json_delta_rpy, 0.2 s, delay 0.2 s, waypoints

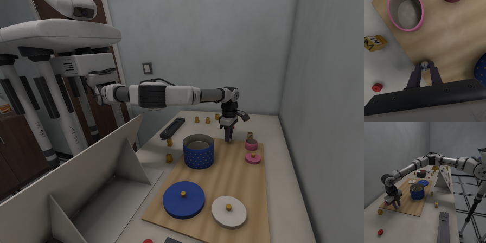R 792 157 34, 0 0 -100, -26 -96 0, 22. Base. Camera 874 -580 461, -37 84 -40, 93 37 -9

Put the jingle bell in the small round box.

{"arm": {"position": {"x": 46.6, "y": -11.1, "z": 40.9}, "rotation": {"roll": 0.7, "pitch": 0.2, "yaw": 0.3}, "grip": 0.00}, "base": {"forward": -0.3, "left": -0.1, "turn_left": 0.0}}
